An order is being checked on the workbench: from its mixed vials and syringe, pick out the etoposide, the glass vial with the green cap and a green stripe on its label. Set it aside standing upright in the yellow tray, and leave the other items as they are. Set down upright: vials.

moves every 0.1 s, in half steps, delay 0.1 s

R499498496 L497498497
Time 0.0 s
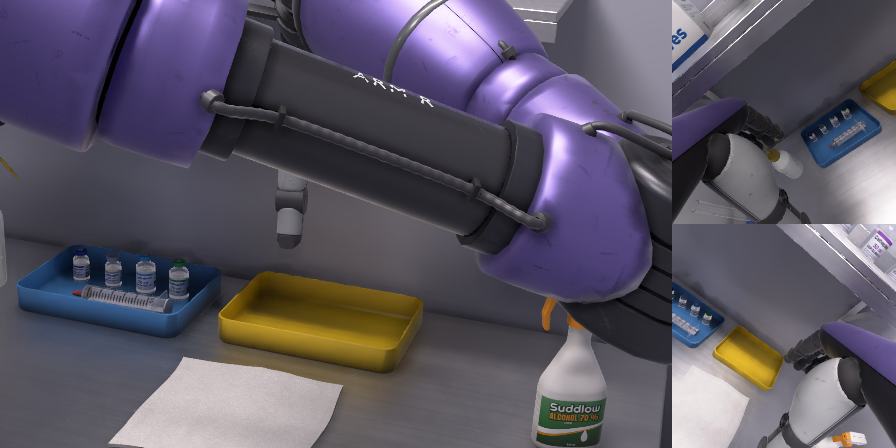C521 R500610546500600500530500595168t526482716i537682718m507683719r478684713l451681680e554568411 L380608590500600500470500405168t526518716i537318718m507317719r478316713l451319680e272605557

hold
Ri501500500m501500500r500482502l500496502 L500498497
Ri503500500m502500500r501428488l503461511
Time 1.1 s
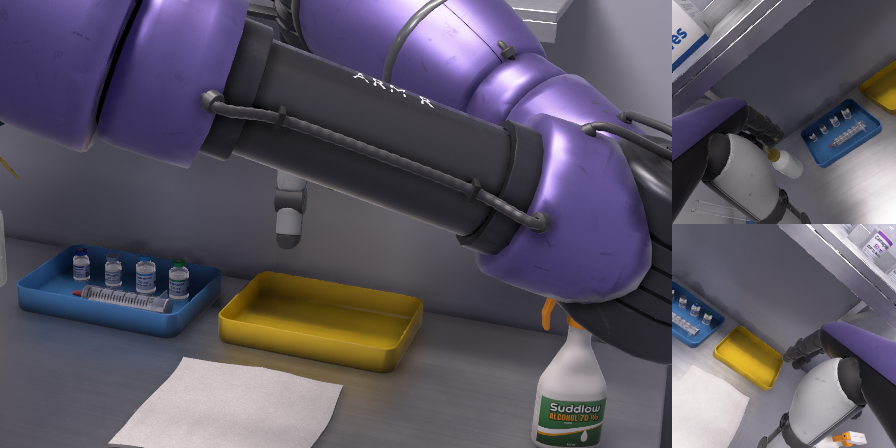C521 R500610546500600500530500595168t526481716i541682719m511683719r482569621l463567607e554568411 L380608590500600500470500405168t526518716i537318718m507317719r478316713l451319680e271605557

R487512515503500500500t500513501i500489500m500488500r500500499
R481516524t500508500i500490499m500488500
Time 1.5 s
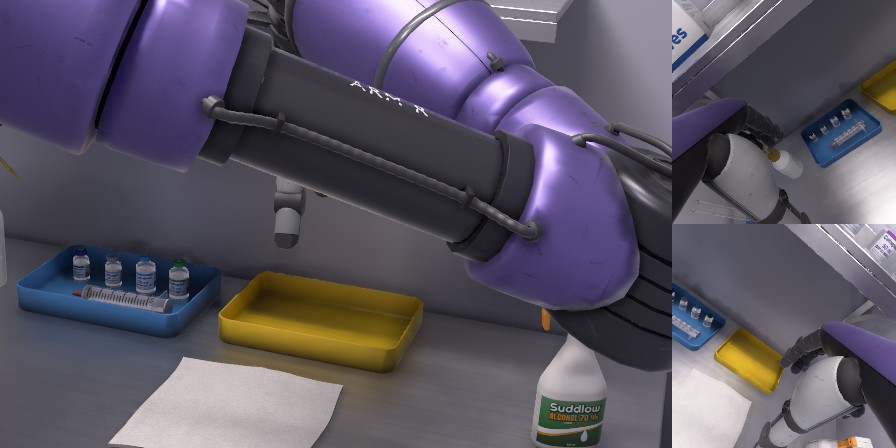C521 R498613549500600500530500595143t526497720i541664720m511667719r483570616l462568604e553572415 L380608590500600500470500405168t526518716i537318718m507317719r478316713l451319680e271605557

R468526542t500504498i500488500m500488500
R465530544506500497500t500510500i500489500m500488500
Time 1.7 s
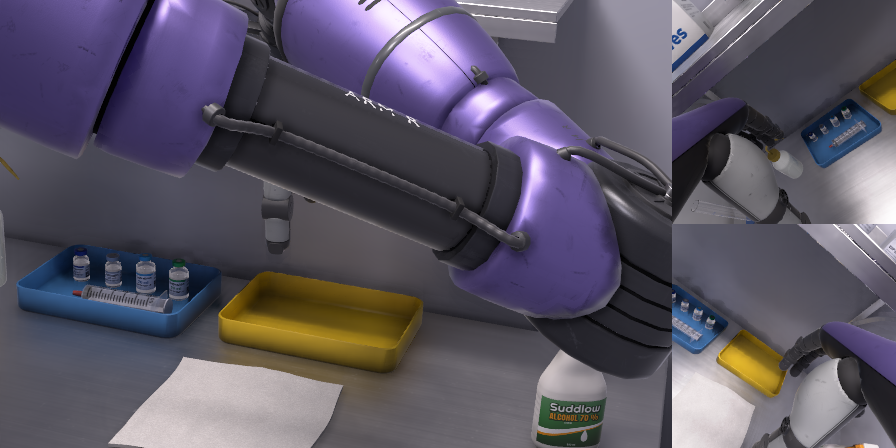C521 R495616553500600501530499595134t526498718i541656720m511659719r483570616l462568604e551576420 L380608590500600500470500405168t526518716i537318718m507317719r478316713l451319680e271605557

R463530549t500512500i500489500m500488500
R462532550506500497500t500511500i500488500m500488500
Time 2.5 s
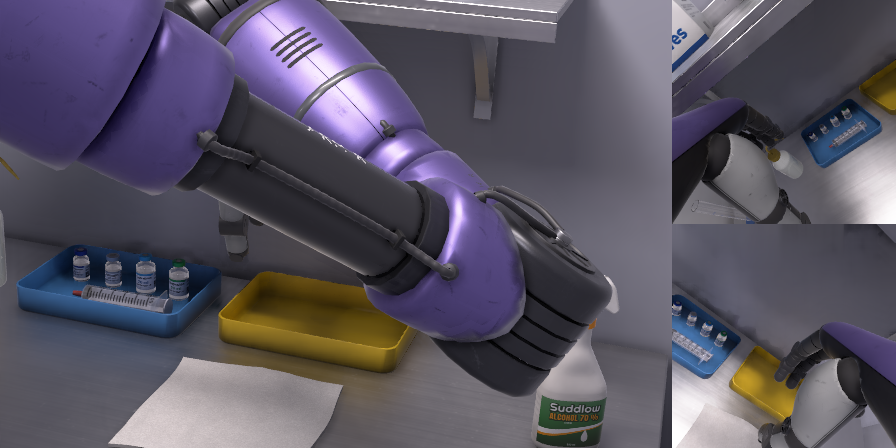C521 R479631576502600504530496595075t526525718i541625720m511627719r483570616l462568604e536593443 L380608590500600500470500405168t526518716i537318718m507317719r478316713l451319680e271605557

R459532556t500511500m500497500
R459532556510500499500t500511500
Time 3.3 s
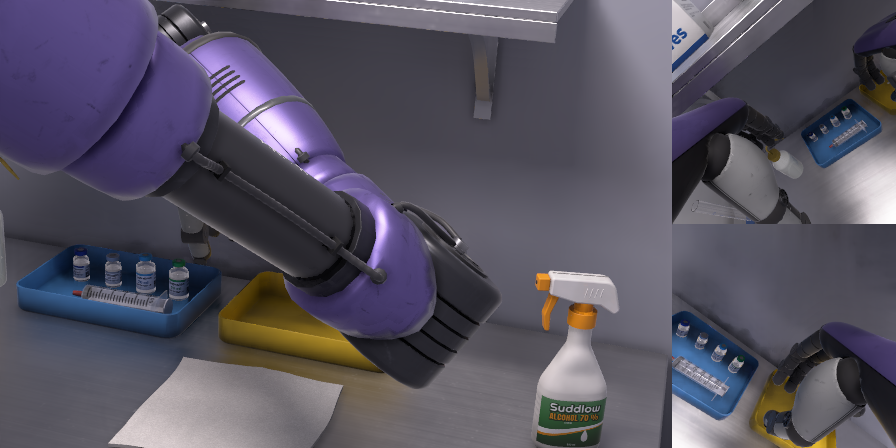C521 R463645601503600508530491595047t527545717i541618719m511619719r483570615l463568603e519603462 L380608590500600500470500405168t526518716i537318718m507317719r478316713l451319680e271605557

R469524543
R469524540507500499500e464508534
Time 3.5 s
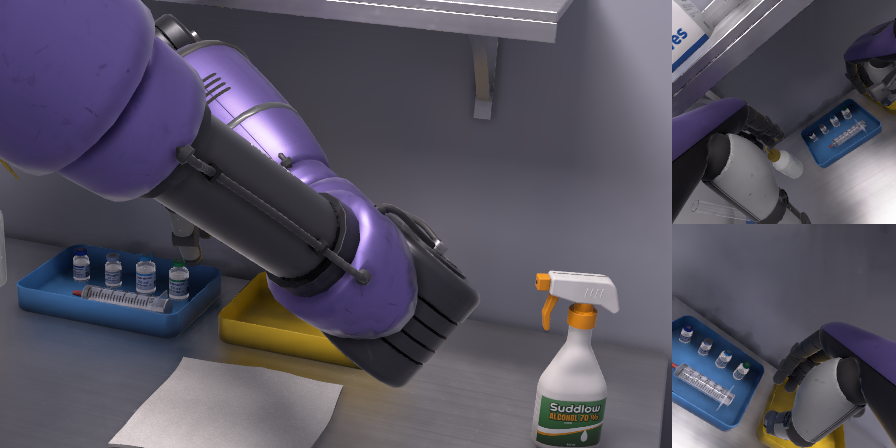C521 R460648606504600509530490595050t527544717i541620719m511620719r483570616l462568604e515604465 L380608590500600500470500405168t526518716i537318718m507317719r478316713l451319680e271605557

R474522536507500499500
R475518532507500499500
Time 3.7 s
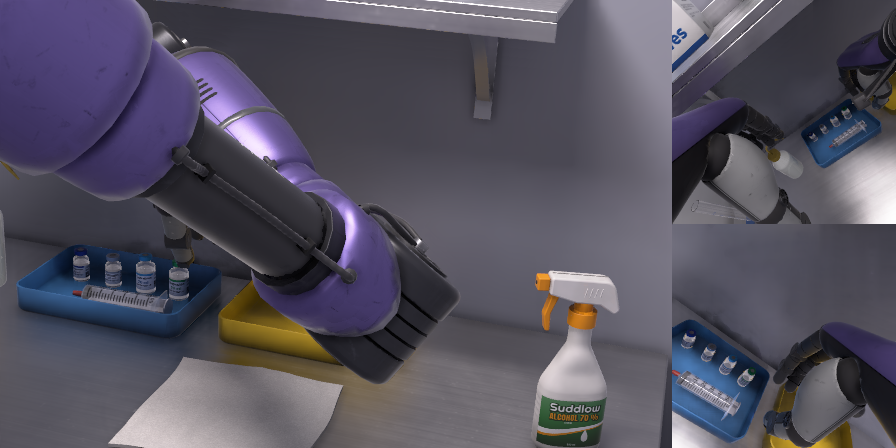C521 R457651611504599510530489595050t527544717i541620719m511620719r483570616l462568604e511605469 L380608590500600500470500405168t526518716i537318718m507317719r478316713l451319680e271605557

R477516531508500500500
R478516529
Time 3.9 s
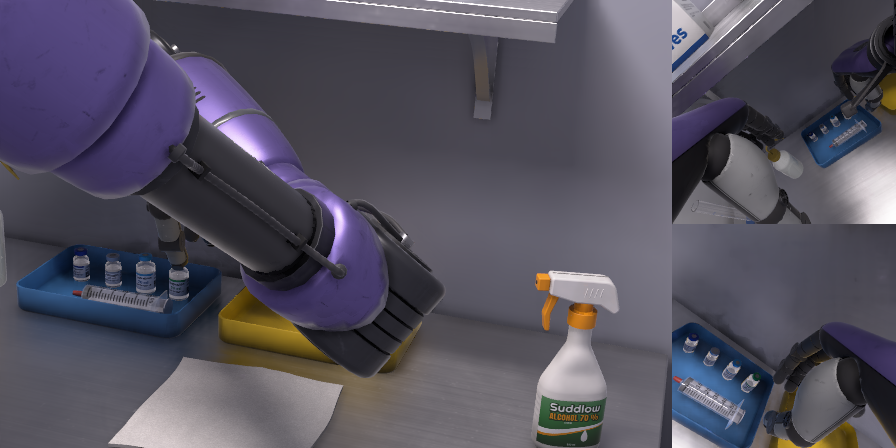C521 R454653615504599511530489595050t527544717i541620719m511620719r483570616l462568604e508605471 L380608590500600500470500405168t526518716i537318718m507317719r478316713l451319680e271605557

R480514525
R484512524
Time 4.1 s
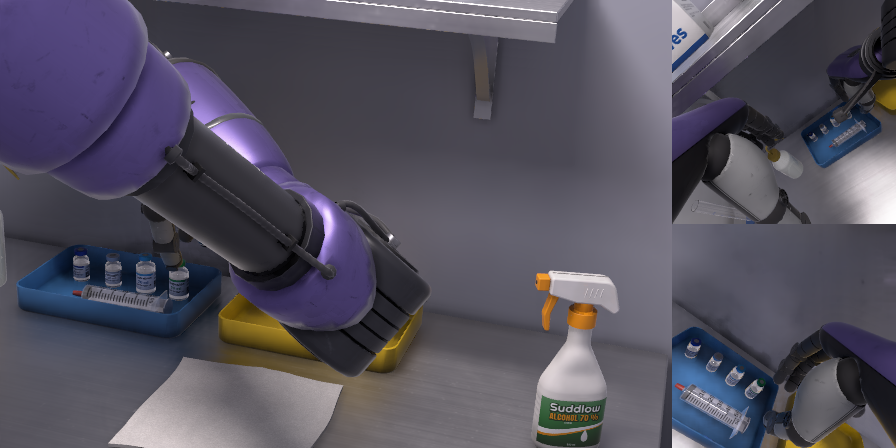C521 R452655619504599512530487595050t527544717i541620719m511620719r483570616l462568604e505606473 L380608590500600500470500405168t526518716i537318718m507317719r478316713l451319680e271605557

R487510521506500500500
R487508515
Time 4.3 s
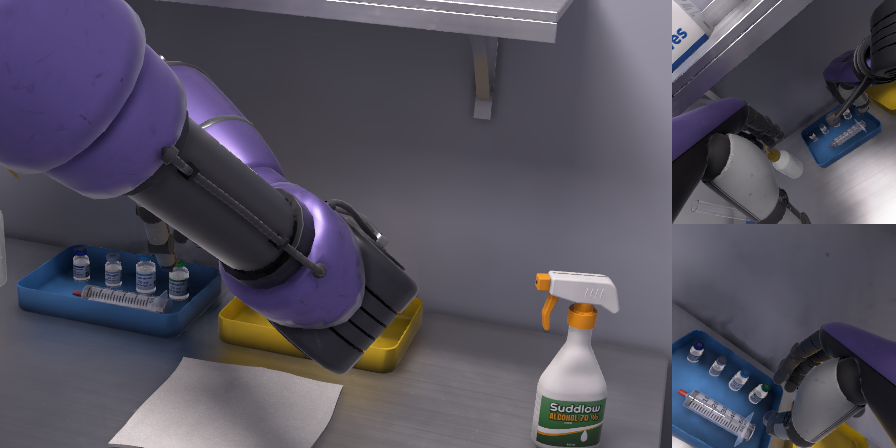C521 R450657622504599512530487594050t527544717i541620719m511620719r483570616l462568604e503607475 L380608590500600500470500405168t526518716i537318718m507317719r478316713l451319680e271605557

R488508511504500499500
R493506510504500499500
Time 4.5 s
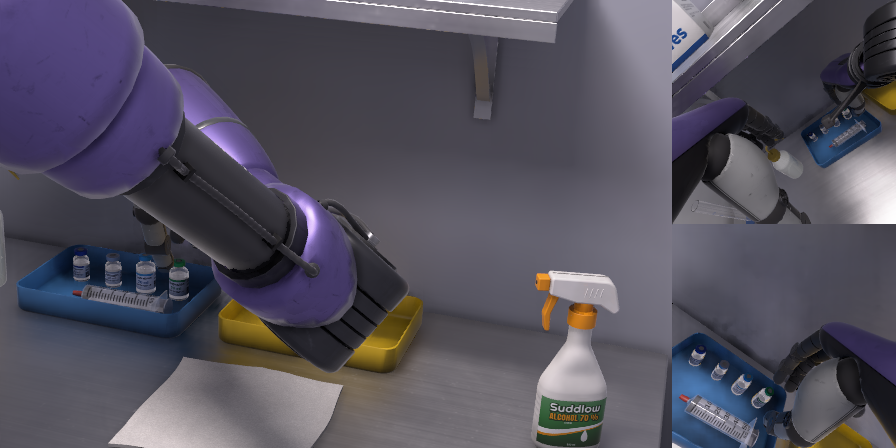C521 R449658624504599513530486594050t527544717i541620719m511620719r483570616l462568604e501607476 L380608590500600500470500405168t526518716i537318718m507317719r478316713l451319680e271605557

R493504507
R496502504
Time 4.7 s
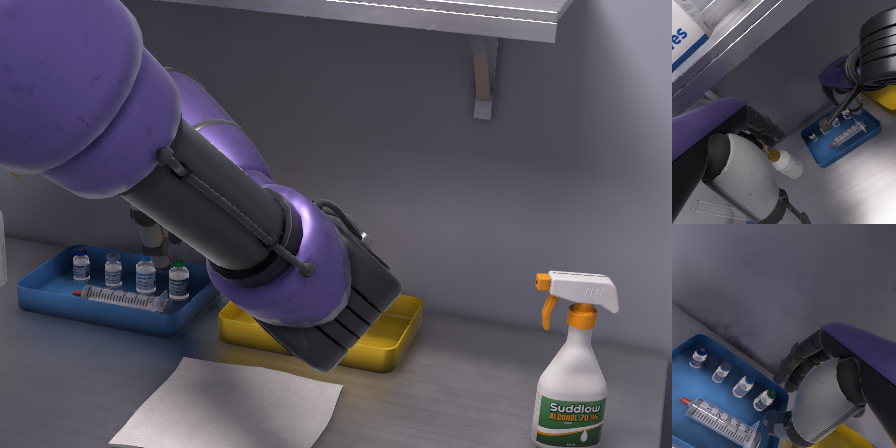C521 R448659625505599514530485594050t527544717i541620719m511620719r483570616l462568604e500608477 L380608590500600500470500405168t526518716i537318718m507317719r478316713l451319680e271605557

R496500501
R497500500
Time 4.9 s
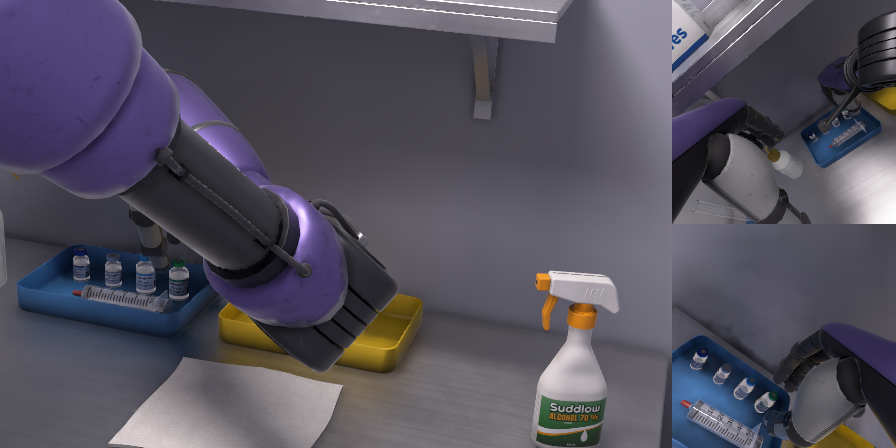C521 R447660626505599514530485594050t527544717i541620719m511620719r483570616l462568604e499608478 L380608590500600500470500405168t526518716i537318718m507317719r478316713l451319680e271605557

hold
hold
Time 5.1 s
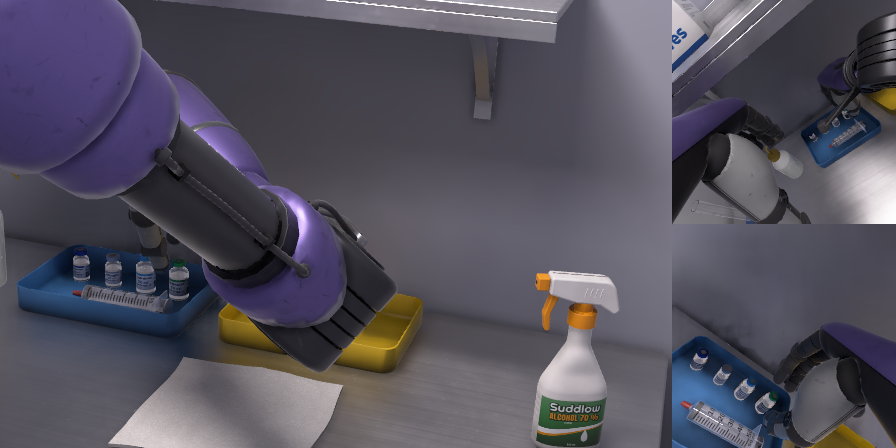C521 R447660626505599515530485594050t527544717i541620719m511620719r483570616l462568604e499608478 L380608590500600500470500405168t526518716i537318718m507317719r478316713l451319680e271605557

hold
hold
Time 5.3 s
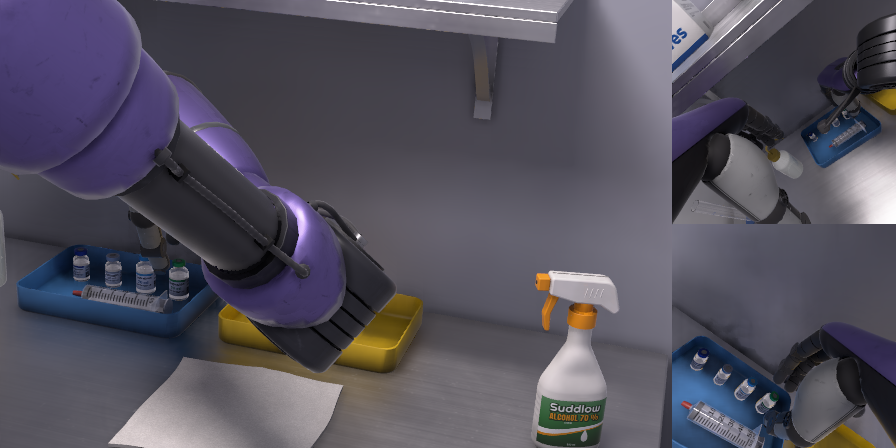C521 R447660626505599515530485594050t527544717i541620719m511620719r483570616l462568604e499608478 L380608590500600500470500405168t526518716i537318718m507317719r478316713l451319680e271605557

hold
R499496496
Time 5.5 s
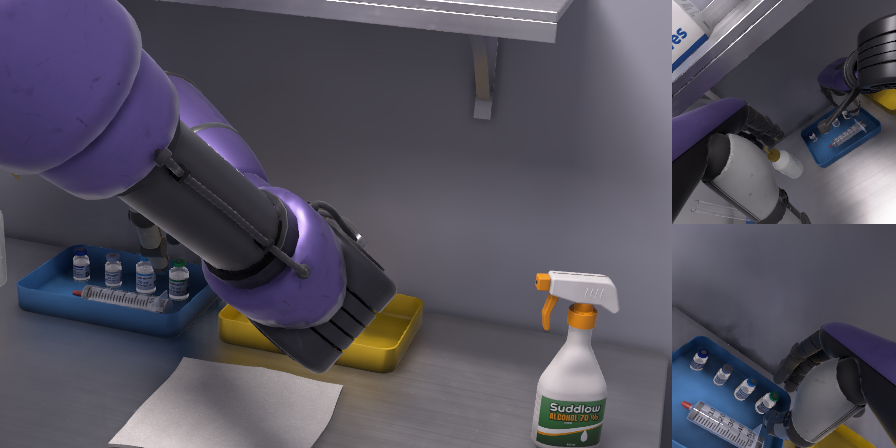C521 R447660626505599515530484594050t527544717i541620719m511620719r483570616l462568604e499608477 L380608590500600500470500405168t526518716i537318718m507317719r478316713l451319680e271605557

R499494496
hold
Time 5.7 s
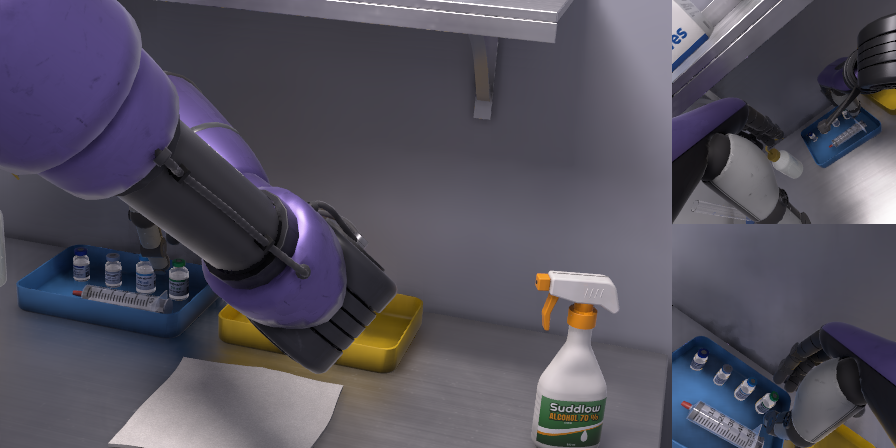C521 R447660626505599515530484594050t527544717i541620719m511620719r483570616l462568604e499608477 L380608590500600500470500405168t526518716i537318718m507317719r478316713l451319680e271605557

hold
hold
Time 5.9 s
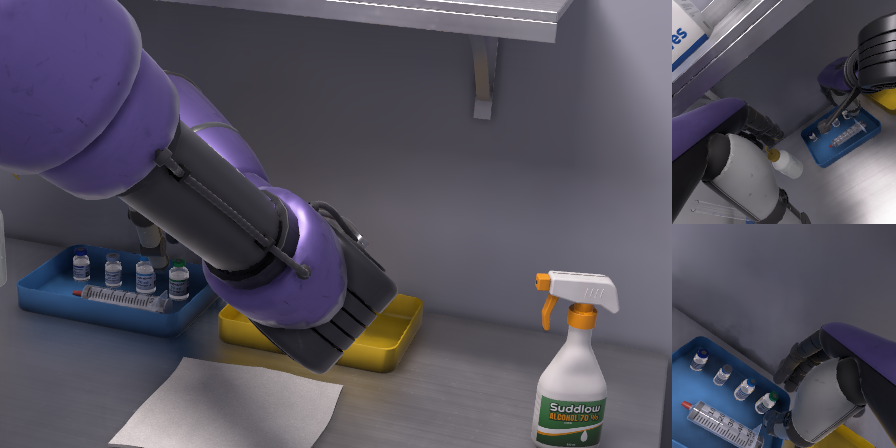C521 R447659626505599515530484594050t527544717i541620719m511620719r483570616l462568604e499608477 L380608590500600500470500405168t526518716i537318718m507317719r478316713l451319680e271605557

R501502504t500503500i500497500m500497500
R505506511t500502500i500500501m500499500r500500499l501500499
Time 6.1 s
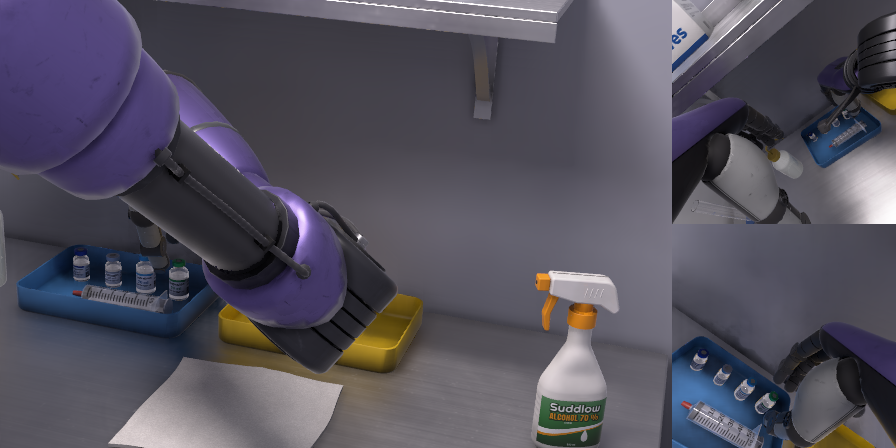C521 R447659626505599515530484594050t527544717i541620719m511620719r483570616l462568604e499608477 L380608590500600500470500405168t526518716i537318718m507317719r478316713l451319680e271605557

R507512516i500498500m500498500r499500500l501500500
R505516517t499503500i500495500m500496500r499500500
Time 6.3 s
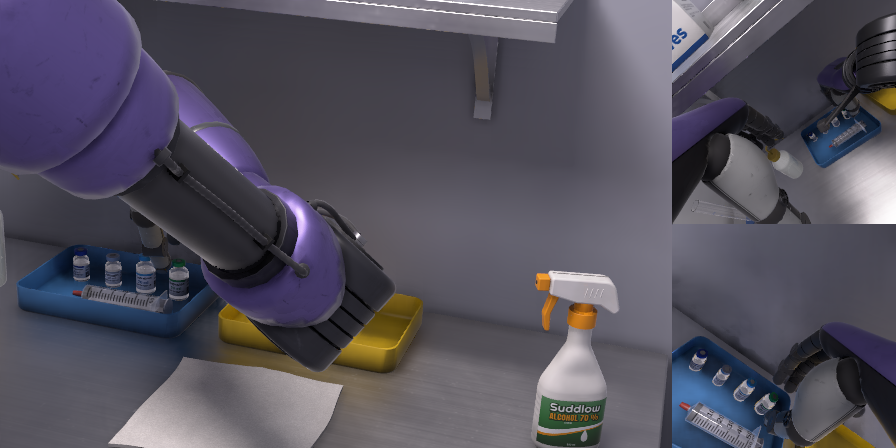C521 R448660628505599515530485594046t527546717i541619719m511618719r483570616l463568604e498608478 L380608590500600500470500405168t526518716i537318718m507317719r478316713l451319680e271605557

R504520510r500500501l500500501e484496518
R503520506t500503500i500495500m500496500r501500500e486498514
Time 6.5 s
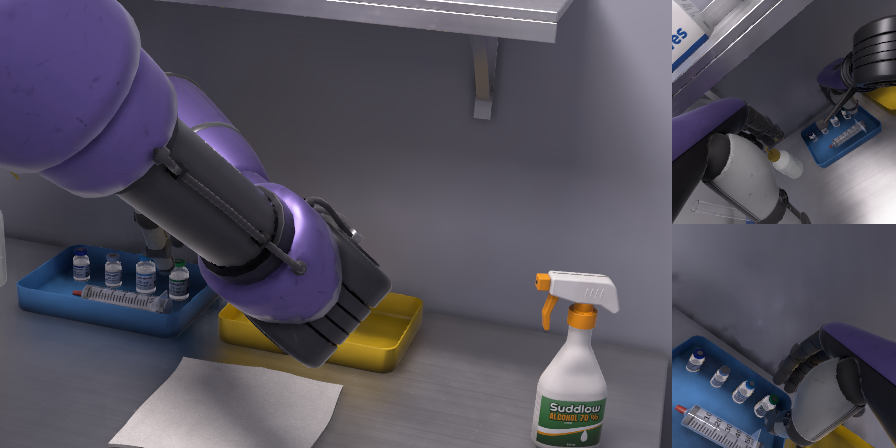C521 R448662630505599514530485594044t527547717i541617719m511617719r482570616l463568604e497608479 L380608590500600500470500405168t526518716i537318718m507317719r478316713l451319680e271605557

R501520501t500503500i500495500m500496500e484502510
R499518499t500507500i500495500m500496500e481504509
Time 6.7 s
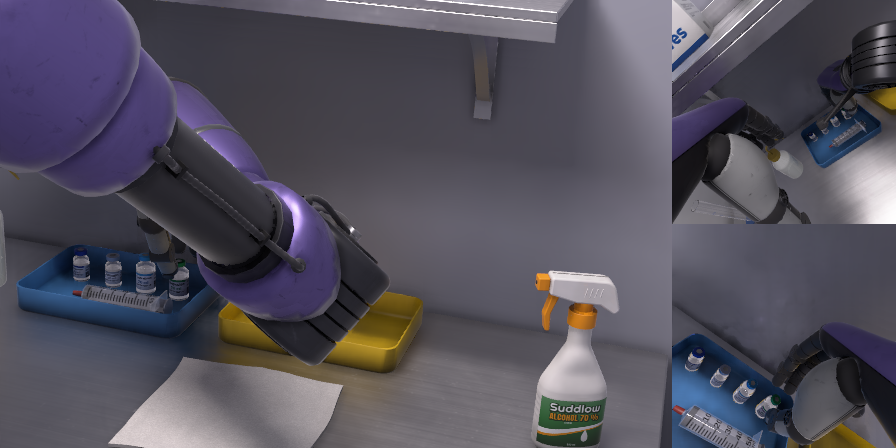C521 R449665631505599514530485594039t526549717i541613719m511614719r483570616l462568604e497607480 L380608590500600500470500405168t526518716i537318718m507317719r478316713l451319680e271605557

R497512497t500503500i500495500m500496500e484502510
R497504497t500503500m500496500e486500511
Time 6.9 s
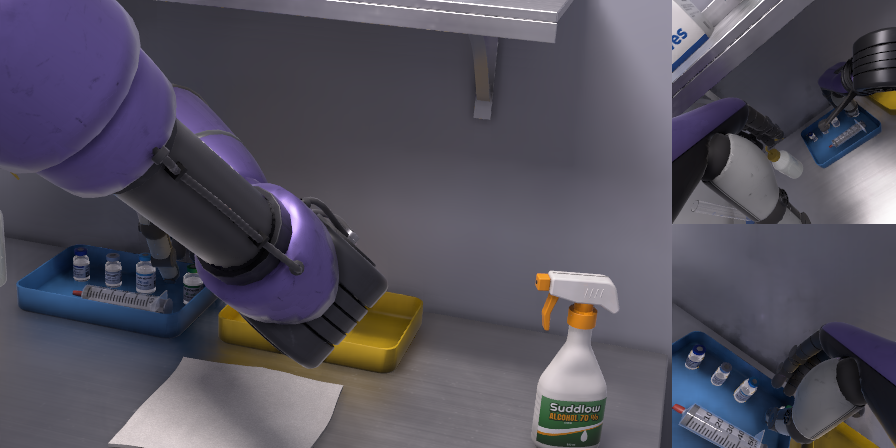C521 R449667631505599514530485594033t526552717i541610719m511611719r483570616l463568604e496608479 L380608590500600500470500405168t526518716i537318718m507317719r478316713l451319680e271605557

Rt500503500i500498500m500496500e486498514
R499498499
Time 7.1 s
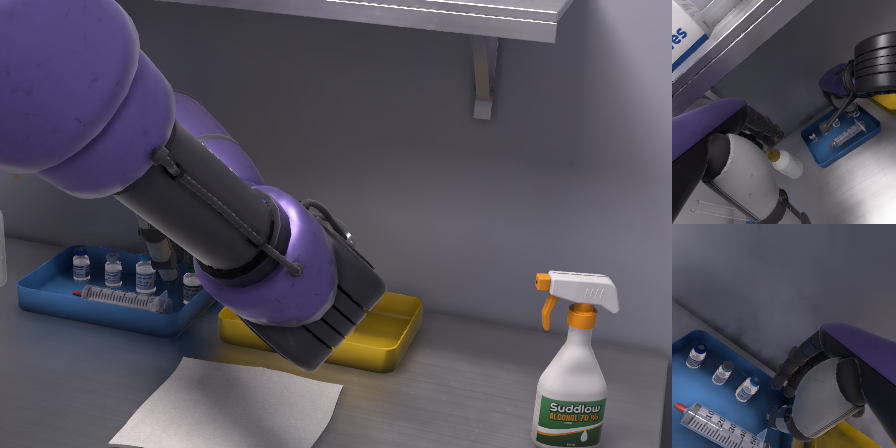C521 R449668631505599515530485594028t526554717i541607719m511609719r483570616l463568604e496609479 L380608590500600500470500405168t526518716i537318718m507317719r478316713l451319680e271605557

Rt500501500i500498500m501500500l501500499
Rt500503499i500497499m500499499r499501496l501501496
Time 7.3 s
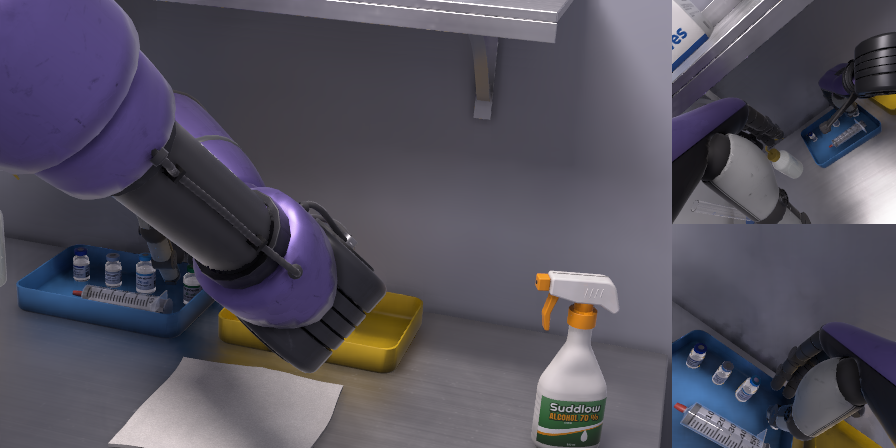C521 R449668631505599515530484594024t526556717i541607719m511607719r483570616l463568604e496609479 L380608590500600500470500405168t526518716i537318718m507317719r478316713l451319680e271605557

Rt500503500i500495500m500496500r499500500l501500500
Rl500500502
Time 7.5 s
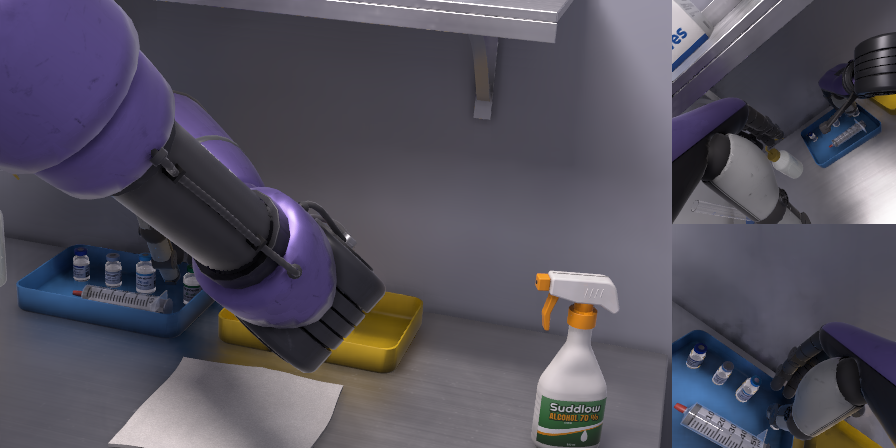C521 R449668631505599515530485594023t527557717i541605719m511607718r483570615l463569603e496609479 L380608590500600500470500405168t526518716i537318718m507317719r478316713l451319680e271605557

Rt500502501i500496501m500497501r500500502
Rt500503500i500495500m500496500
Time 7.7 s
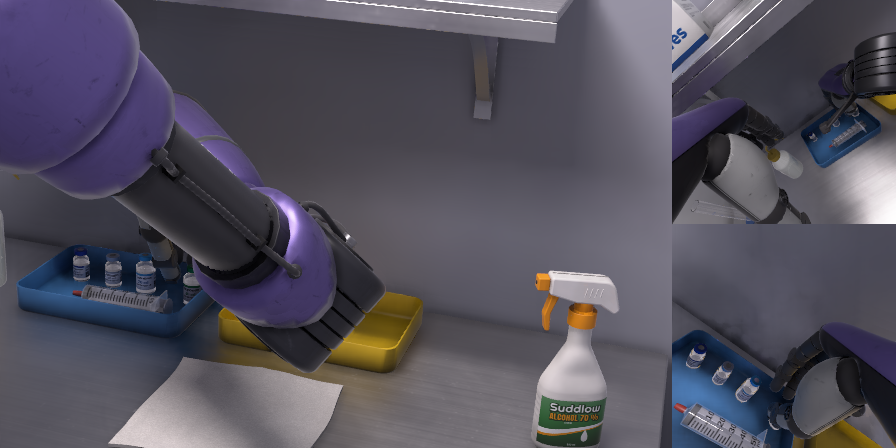C521 R449668631505599515530484594018t527559717i541602719m511603719r482570615l463568604e496609479 L380608590500600500470500405168t526518716i537318718m507317719r478316713l451319680e271605557

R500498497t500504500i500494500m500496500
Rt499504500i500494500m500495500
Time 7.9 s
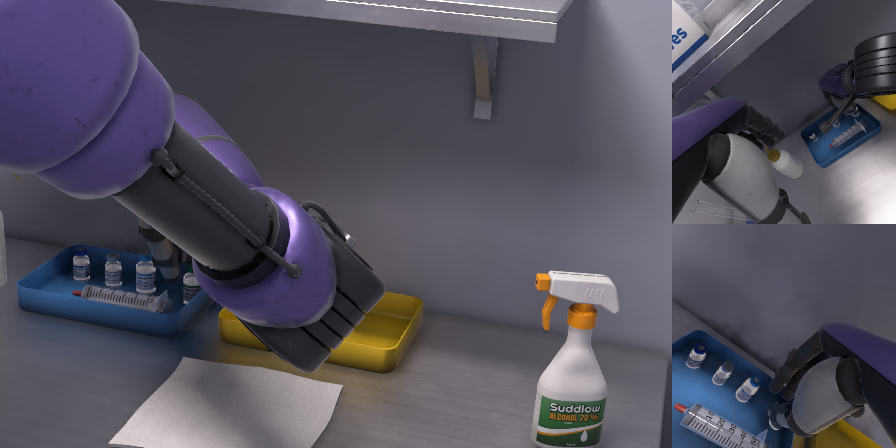C521 R449668631505599515530484594014t527560718i541600720m511602719r483570616l463569605e496609479 L380608590500600500470500405168t526518716i537318718m507317719r478316713l451319680e271605557

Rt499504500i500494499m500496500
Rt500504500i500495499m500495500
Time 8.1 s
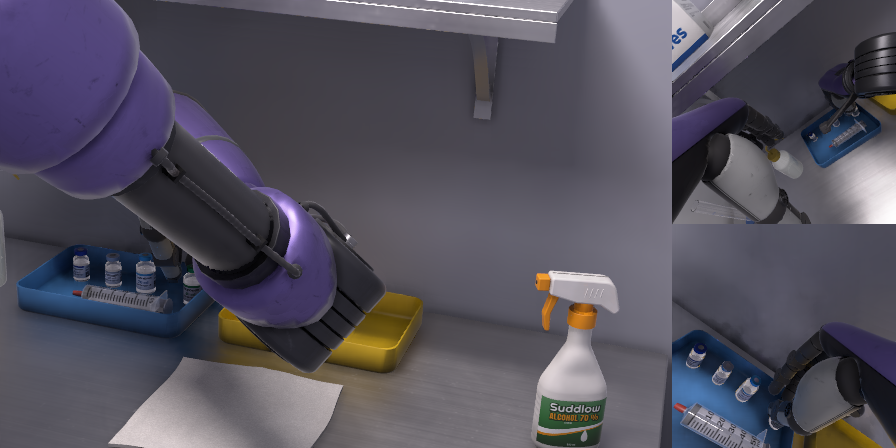C521 R449668631505599515530484594008t527563718i541596720m511599719r483570616l463569605e496609479 L380608590500600500470500405168t526518716i537318718m507317719r478316713l451319680e271605557

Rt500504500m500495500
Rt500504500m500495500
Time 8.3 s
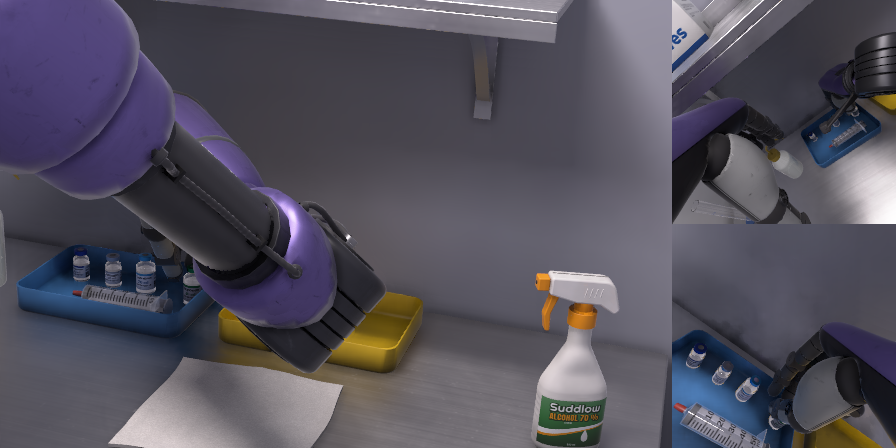C521 R449668631505599515530484594002t526565718i542592719m511596719r483570616l463569605e496609479 L380608590500600500470500405168t526518716i537318718m507317719r478316713l451319680e271605557

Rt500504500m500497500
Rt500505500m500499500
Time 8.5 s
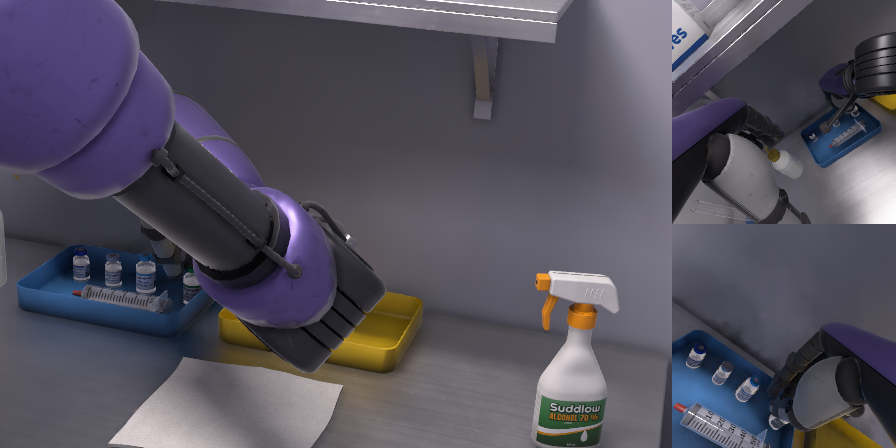C521 R449668631505599515530484594000t526568718i542591719m511592719r483570616l463569605e496609479 L380608590500600500470500405168t526518716i537318718m507317719r478316713l451319680e271605557

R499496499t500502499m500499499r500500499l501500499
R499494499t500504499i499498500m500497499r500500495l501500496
